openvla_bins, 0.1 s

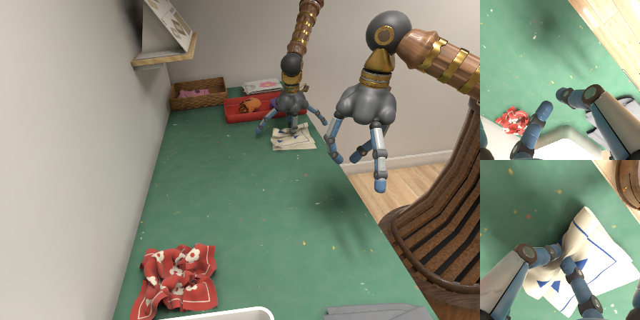R 216 -125 1336, 9 79 60, 9 60 -80, 0, tips 0 -10 179, 140 0 161, 1 9 176, -140 0 160. L 269 -6 769, -7 85 52, 99 2 11, 15, tips 0 5 176, 139 0 161, 0 -29 179, -140 0 160. Base. Camera 644, -10 -84 -52

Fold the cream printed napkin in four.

128 128 128 128 128 128 0 128 128 128 128 128 128 128 128 128 128 128 128 128 128 128 128 128 128 19 128 128 128 128 128 128 128 128 128 128 128 128 128 128 128
